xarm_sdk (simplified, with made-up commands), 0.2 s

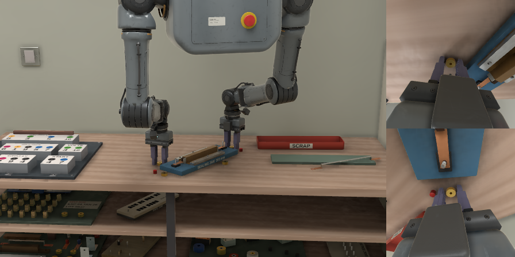R 484 -192 15, 0 0 -100, 74 67 0, 31. L 361 134 15, 0 0 -100, -56 -83 0, 31. Base. Camera -1661 488 713, 94 -23 -27, -24 -97 -1
right.set_servo_cartesian([484.4, -192.1, 14.8, 180.0, 0.0, 131.9])
right.set_gripper_position(279)
left.set_servo_cartesian([361.1, 134.5, 14.9, -179.7, 0.0, -34.3])
left.set_gripper_position(276)
base.move(0.0, 0.0, 0.0)

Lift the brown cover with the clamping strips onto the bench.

right.set_servo_cartesian([484.4, -192.1, 22.8, 180.0, 0.0, 132.0])
right.set_gripper_position(324)
left.set_servo_cartesian([361.1, 134.5, 27.9, -179.7, 0.0, -34.2])
left.set_gripper_position(322)
base.move(0.2, -0.1, 0.0)
